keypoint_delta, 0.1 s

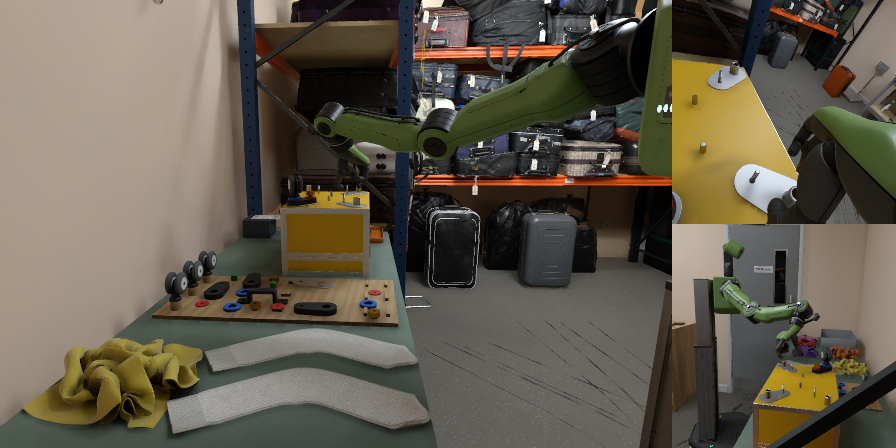R 39 144 1183, -9 99 12, 76 -1 65, 35, tips 15 12 111, 15 81 112, 6 44 73, -10 40 65. Base. Camera 391, 0 20 98, 100 0 0

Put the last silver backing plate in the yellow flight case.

R500494500500501501500501501t500500501m500500500r500500501
